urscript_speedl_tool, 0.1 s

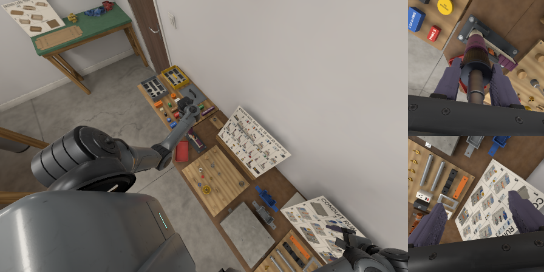R 514 664 -170, 0 100 0, 20 0 98, 94. L -105 826 465, 0 100 0, 88 0 -48, 44. Base. Camera 1053, 0 91 40, 100 0 0

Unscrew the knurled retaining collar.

speedl(in_tool([0.000, 0.000, 0.000, 0.00, 0.00, 0.00]), a=5) # right
rq_move(0) # right
speedl(in_tool([0.000, 0.000, 0.000, 0.00, 0.00, -1.86]), a=5) # left
rq_move(163) # left
set_base([0.000, 0.000, 0.00])
